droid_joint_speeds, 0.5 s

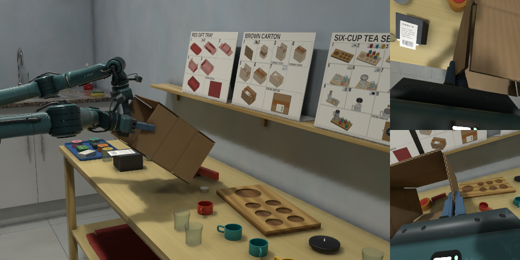R joints 97 18 -102 93 -163 66 95, 653 -7 291, 97 10 -23, 10 -99 0, 4. L joints 98 31 -78 61 -100 98 36, 623 251 284, 21 4 -98, 12 -99 -2, 3. Torso joints 359. Base. Camera 286 -1507 616, 33 92 -21, 94 -33 1

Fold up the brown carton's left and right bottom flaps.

[0.02, -0.01, -0.02, -0.01, 0.00, 0.00, 0.01, 0.95, 0.01, -0.02, 0.00, -0.04, 0.00, 0.01, -0.02, 0.95, 0.000, 0.000, 0.000, 0.000]
